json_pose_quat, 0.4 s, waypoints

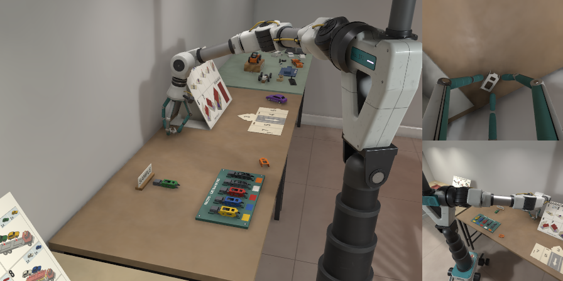R 448 -740 17, 15 -7 -99, 99 8 14, 51, tips 0 -32 199, 27 16 200, -28 16 199. Base. Camera 641 972 746, -19 -89 -41, -98 19 3
{"arm": {"position": [0.448, -0.740, 0.017], "rotation": [0.078, 0.679, 0.729, 0.023], "gripper": 0.051, "thumb": [0.000, -0.032, 0.199], "index": [0.027, 0.016, 0.200], "middle": [-0.028, 0.016, 0.199]}, "base": [0.000, 0.000, 0.000]}

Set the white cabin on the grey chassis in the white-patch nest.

{"arm": {"position": [0.449, -0.741, 0.017], "rotation": [0.084, 0.679, 0.729, 0.021], "gripper": 0.028, "thumb": [0.000, -0.022, 0.199], "index": [0.015, 0.009, 0.199], "middle": [-0.015, 0.009, 0.199]}, "base": [0.000, -0.001, 0.000]}
